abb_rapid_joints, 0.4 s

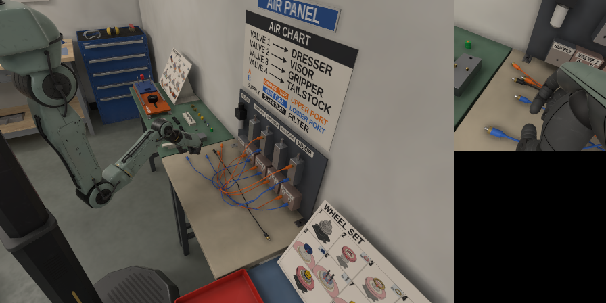R joints -4 -4 116 -7 -73 38, 571 43 81, 14 26 -96, 88 -47 0, 8, tips 22 37 128, 23 76 131, 8 52 89, -14 49 79. Torso joints 744. Base. Camera -123 -789 889, 61 52 -60, 65 -76 1
MoveAbsJ [-4.1,-3.5,115.9,-7.1,-72.8,37.6], vmax, fine, tool0;
g_MoveTo 8.4;
Set_thumb [22.0,36.8,128.2];
Set_index [23.4,76.3,130.6];
Set_middle [8.3,52.2,89.4];
Set_ring [-13.6,48.7,79.4];
Set_torso [743.8];
Set_base [0.0,0.0,0.0];

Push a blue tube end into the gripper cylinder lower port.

MoveAbsJ [-5.2,-3.2,108.5,-6.0,-65.3,37.4], vmax, fine, tool0;
g_MoveTo 8.8;
Set_thumb [22.0,36.7,128.2];
Set_index [23.9,76.6,130.8];
Set_middle [8.3,52.3,89.6];
Set_ring [-13.6,48.5,78.9];
Set_base [-0.1,0.0,0.0];
